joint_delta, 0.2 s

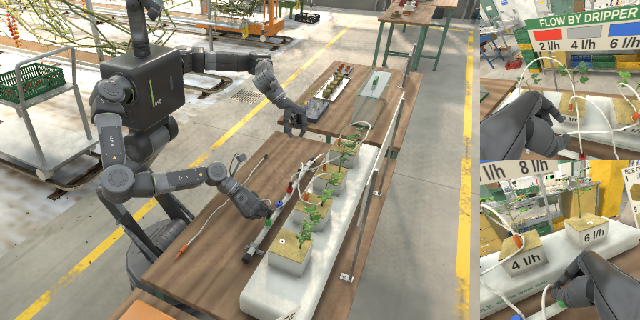R joints 51 42 -71 96 10 -51 127, 597 -156 91, 45 55 -70, 77 -63 0, 0, tips 15 38 126, 16 52 126, 6 45 63, -10 43 56, -22 42 52. L joints 85 33 -80 98 45 -77 107, 590 88 263, 24 -40 -88, -85 -52 0, 11, tips 15 -28 125, 15 -65 126, 6 -44 74, -10 -41 66, -21 -39 60. Torso joints 335. Base. Camera 953 -1012 917, -40 73 -56, 88 47 -1

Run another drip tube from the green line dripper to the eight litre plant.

R501501500503506495496500t501516495i502487496m500500500r500500500l501499501 L500500500500500500500501t500500500i500500500m500500500r500500500l500500500 B500500500
